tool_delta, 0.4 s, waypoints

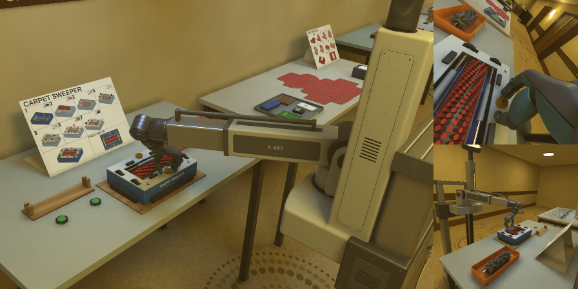R -116 828 1318, 0 100 1, 83 0 56, 37, tips 15 19 123, 24 71 123, 6 71 123, -9 32 78, -18 32 70. Base. Camera 912, 4 48 88, 100 -8 0

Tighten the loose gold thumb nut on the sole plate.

R500500497501500416497t500503500i500500500m500500500r500500500l500500500 B500500500
